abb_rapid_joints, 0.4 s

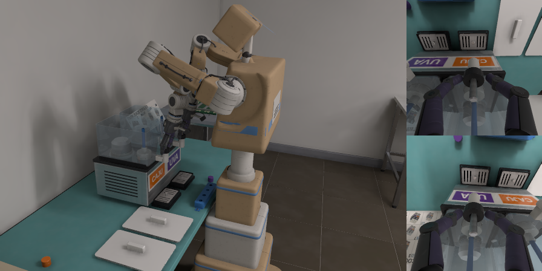R joints 113 -3 -119 121 -61 -9 118, 330 -88 269, 28 0 -96, -3 100 -1, 41, tips 0 -30 146, 0 28 146. L joints 115 -3 -122 121 -58 -8 120, 332 96 268, 27 0 -96, -2 100 0, 43, tips 0 30 146, 0 -30 147. Torso joints 590. Base. Camera -260 1303 868, 30 -88 -37, -94 -34 3
T_ROB_R: MoveAbsJ [112.8,-2.9,-119.2,120.7,-61.1,-9.3,118.0], vmax, fine, tool0;
T_ROB_R: g_MoveTo 41.2;
T_ROB_R: Set_thumb [0.0,-29.8,145.8];
T_ROB_R: Set_index [0.0,28.0,146.2];
T_ROB_L: MoveAbsJ [114.6,-2.8,-121.8,121.0,-57.9,-8.4,120.4], vmax, fine, tool0;
T_ROB_L: g_MoveTo 43.3;
T_ROB_L: Set_thumb [0.0,30.0,145.8];
T_ROB_L: Set_index [0.0,-29.8,146.9];
Set_torso [590.4];
Set_base [0.0,0.0,0.0];

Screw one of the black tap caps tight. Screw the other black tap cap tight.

T_ROB_R: MoveAbsJ [111.9,10.2,-122.1,124.5,-49.1,-12.4,66.5], vmax, fine, tool0;
T_ROB_R: g_MoveTo 42.0;
T_ROB_R: Set_thumb [0.0,-29.7,145.7];
T_ROB_R: Set_index [0.0,29.0,146.2];
T_ROB_L: MoveAbsJ [111.7,-9.9,-118.2,109.2,-68.2,3.7,157.3], vmax, fine, tool0;
T_ROB_L: Set_thumb [0.0,29.7,145.8];
T_ROB_L: Set_index [0.0,-29.4,146.8];
Set_base [-0.1,-0.1,0.0];
